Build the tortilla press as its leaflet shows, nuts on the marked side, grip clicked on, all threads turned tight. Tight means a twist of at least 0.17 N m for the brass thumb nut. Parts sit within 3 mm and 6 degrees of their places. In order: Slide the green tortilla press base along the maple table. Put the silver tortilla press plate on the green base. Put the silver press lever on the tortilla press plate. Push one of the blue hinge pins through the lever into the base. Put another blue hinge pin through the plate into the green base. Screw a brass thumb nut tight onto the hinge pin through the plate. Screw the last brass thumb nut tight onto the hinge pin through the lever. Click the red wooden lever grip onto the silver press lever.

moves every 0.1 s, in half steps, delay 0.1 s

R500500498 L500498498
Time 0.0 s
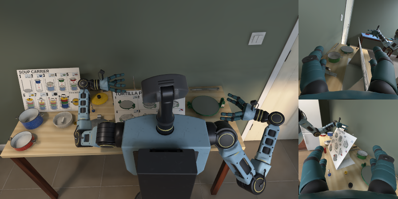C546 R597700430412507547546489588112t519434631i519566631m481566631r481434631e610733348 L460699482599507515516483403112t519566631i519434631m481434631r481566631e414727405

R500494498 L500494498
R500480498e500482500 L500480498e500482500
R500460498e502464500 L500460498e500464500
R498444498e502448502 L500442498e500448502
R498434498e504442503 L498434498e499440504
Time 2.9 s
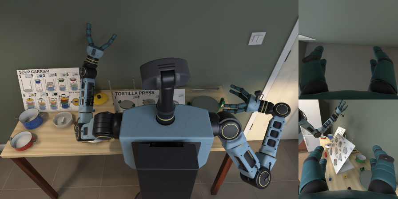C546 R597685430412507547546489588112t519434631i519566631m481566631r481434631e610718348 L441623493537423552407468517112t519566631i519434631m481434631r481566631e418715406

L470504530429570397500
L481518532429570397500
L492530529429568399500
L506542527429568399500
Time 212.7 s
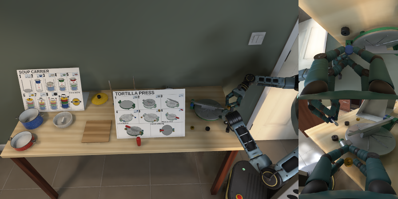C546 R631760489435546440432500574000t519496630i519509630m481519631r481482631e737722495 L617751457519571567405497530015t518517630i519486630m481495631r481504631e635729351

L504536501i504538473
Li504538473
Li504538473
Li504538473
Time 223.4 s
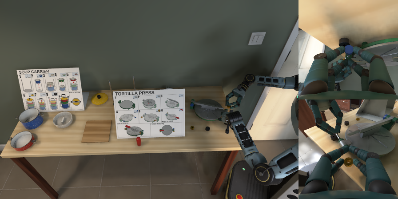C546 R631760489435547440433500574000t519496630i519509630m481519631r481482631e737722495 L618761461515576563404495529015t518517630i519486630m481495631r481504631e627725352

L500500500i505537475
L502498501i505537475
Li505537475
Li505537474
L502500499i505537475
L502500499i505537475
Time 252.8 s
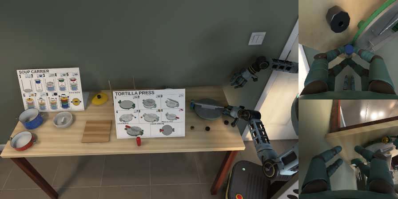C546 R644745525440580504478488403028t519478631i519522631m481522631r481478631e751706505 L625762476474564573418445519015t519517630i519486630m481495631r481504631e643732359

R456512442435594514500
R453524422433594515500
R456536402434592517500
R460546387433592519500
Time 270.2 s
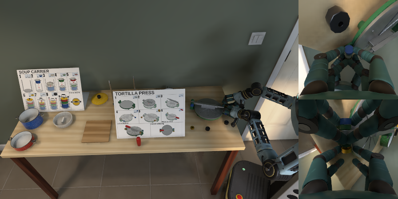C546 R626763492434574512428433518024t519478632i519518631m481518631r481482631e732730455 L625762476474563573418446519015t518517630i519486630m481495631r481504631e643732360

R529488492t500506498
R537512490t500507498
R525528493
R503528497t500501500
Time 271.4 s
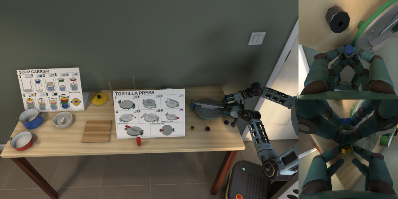C546 R626763492434574512428433518024t519478632i519518631m481518631r481482631e732730455 L625762476474563573418446519015t518517630i519486630m481495631r481504631e643732360

R529488492t500507498i500501500
R537514490t500507498
R525528493
R503528497t500499500
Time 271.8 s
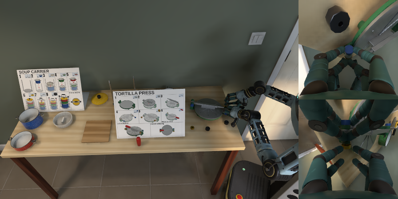C546 R630760491434574512428433518020t519482631i519518631m481518631r481482631e736728454 L625762476474563573418446519015t518517630i519486630m481495631r481504631e643732360

R484526502
R474524505
R471512506
R471494506i500494499
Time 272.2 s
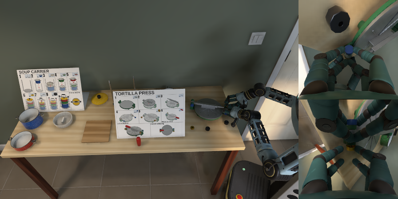C546 R629764491434574512428433518026t519482631i519523631m481518631r481482631e736729454 L625762476474563573418445519015t518517630i519486630m481495631r481504631e643732360

R486478502
R502468499e494502493
R513464496i500499500
R519468495t500504499
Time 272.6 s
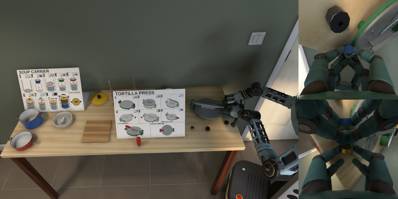C546 R626763492434574512428433518024t519478632i519518631m481518631r481482631e732730455 L625762476474563573418446519015t518517630i519486630m481495631r481504631e643732360

R529488492t500506499i500501500
R537514490t500507499
R523528493
R503528497t500501500
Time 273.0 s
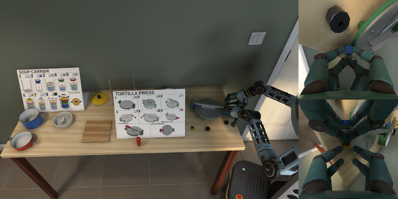C546 R630760491434574512428433518021t519482631i519518631m481518631r481482631e735729453 L625762476474563573418446519015t518517630i519486630m481495631r481504631e643732360

R484526502t500499500
R476524505t500498500
R471512506
R471494506i500494500
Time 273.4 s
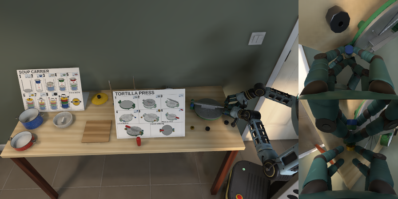C546 R629764491434574512428433518025t519482631i519523631m481518631r481482631e735729454 L625762476474563573418445519015t518517630i519486630m481495631r481504631e643732360

R484478502i500493500
R502468499i500496500
R513464496i500499500
R517466495t500504499i500501500
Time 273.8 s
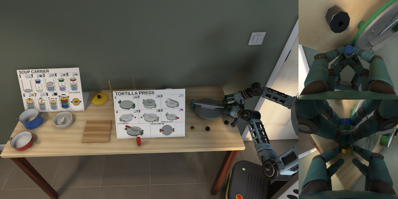C546 R626763492434574512428433518024t519478632i519518631m481518631r481482631e732730455 L625762476474563573418446519015t518517630i519486630m481495631r481504631e643732360

R512472497t500506499
R507484496t500507499
Rt500505499
Rt500501500
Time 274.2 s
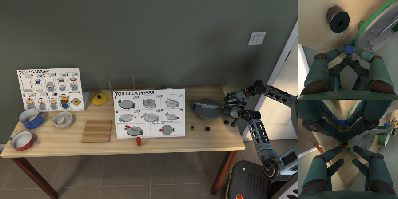C546 R628759492434574512428433518021t519482631i519518631m481518631r481482631e733729454 L625762476474563573418445519015t518517630i519486630m481495631r481504631e643732360

Rt500499500
Lt501474487i499538473
R504502499
R517514495
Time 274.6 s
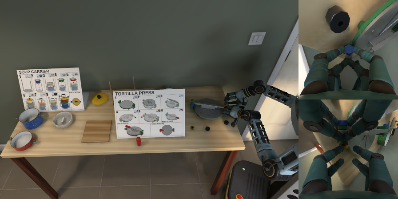C546 R628759492434574512428433518021t519482631i519518631m481518631r481482631e734729454 L625762476474563573418445519015t519517630i519486630m481495631r481504631e643732360

R531528491
R523532492
R503528497
R484526502
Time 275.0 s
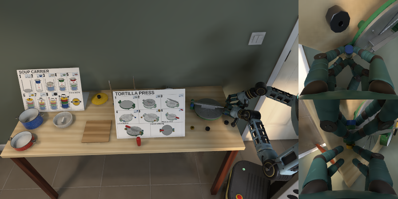C546 R631762491434574512428433518021t519482631i519519631m481518631r481482631e737728453 L625762476474563573418445519015t519517630i519486630m481495631r481504631e643732360

R474524505
R469514507
R469496507i500494499
R484478502i500493499
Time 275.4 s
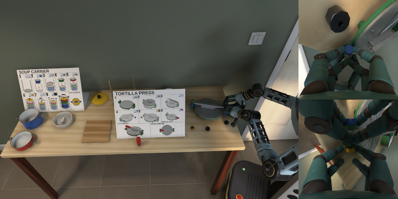C546 R627765492434574512428433518025t519482631i519523632m481518631r481482631e734729454 L625762476475563573418446519015t519517630i519486630m481495631r481504631e643732360

R501468498
R513464494i500499500
R519468493
R529488492t500506498i500501500e525488485
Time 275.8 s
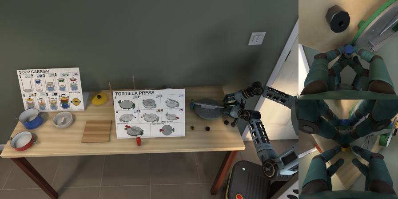C546 R627761492434574512428433518025t519477632i519517631m481518631r481482631e733730455 L625762476475563573418446519015t519517630i519486630m481495631r481504631e643732360

R537512490t500507498
R525528493
R503528497t500500501
R484526502
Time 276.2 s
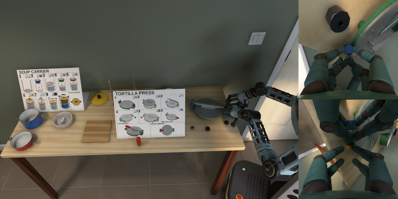C546 R631762491434574512428433518019t519483630i519518631m481518631r481482631e737728453 L625762476474563573418445519015t519517630i519486630m481495631r481504631e643732360

R474524505
R469514507t500499500
R469496507i500495500
R484478502i500493499
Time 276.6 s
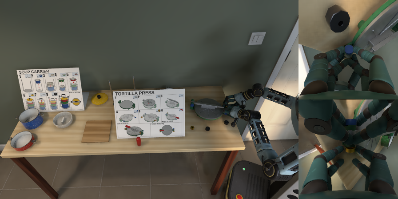C546 R627765492434574512428433518025t519482631i519523632m481518631r481482631e734729454 L625762476475563573418446519015t519517630i519486630m481495631r481504631e643732360

R501468498
R513464496i500499500
R519468495t500505499
R529488492t500507498i500501500
